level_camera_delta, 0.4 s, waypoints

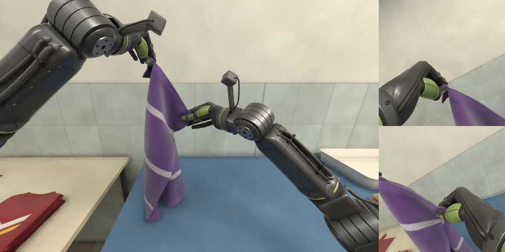R -12 124 475, -89 32 32, 28 -17 94, 0, tips 15 39 126, 21 52 126, 3 50 127, -13 47 122, -28 49 109. L -110 -45 475, 16 56 81, 2 82 -57, 0, tips 15 -38 123, 22 -47 125, 4 -45 124, -12 -47 122, -28 -49 109. Base. Head 0 18. Camera 1284, 0 31 95, 100 0 0

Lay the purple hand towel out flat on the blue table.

R505497500501501497500t506546474i498476488m502485492r500501500l500500500 L500500500t505465480i496522488m501509495r500500500l501500500 E500501
